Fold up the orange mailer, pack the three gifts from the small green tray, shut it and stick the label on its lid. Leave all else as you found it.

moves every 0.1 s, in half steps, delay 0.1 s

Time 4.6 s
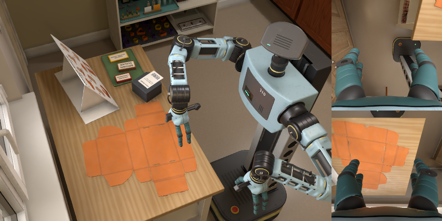C551 R518803478500600500541500409112t519434631i519566631m481566631r481434631e522760554 L585816413500600500459500591112t519566631i519434631m481434631r481566631e657781399

R476520530495480504500 L475516529501502506500e477508494
R451540558493460507500t500511500i500489500m500489500r500511500 L453530552500500510500t500489500i500511500m500511500r500489500e454528492
R427562588489440512500t500510499i500490499m500490499r500510499 L428544576501500516500t500489499i500510499m500510499r500490499e421574497
R409578610490424515500t500511500i500490500m500490500r500510500 L407554598503502520500t500489500i500511500m500511500r500489500e392608506
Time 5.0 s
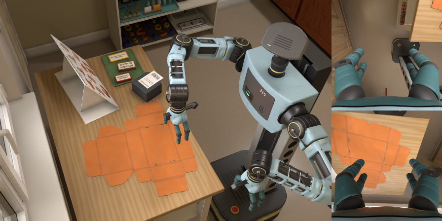C551 R514806482498600498549499413092t519446631i519555632m481555632r481445632e521761559 L582818416498600500459499591093t519554631i519445631m481445631r481555631e654784398

R399584620487416518500t500511500i500489500m500489500r500511500 L395560609502504521500t500489500i500511500m500511500r500489500
R397588623489414522500t500512500i500489500m500489500r500511500 L392562612504504522500t500488500i500512500m500512500r500488500
R397588623490414525500t500511500i500489500m500489500r500511500 L392564612503504524500t500488500i500511500m500511500r500489500
R397588623493414527500t500505500i500489500m500489500r500511500 L395564612503502524500t500495500i500510500m500510500r500490500
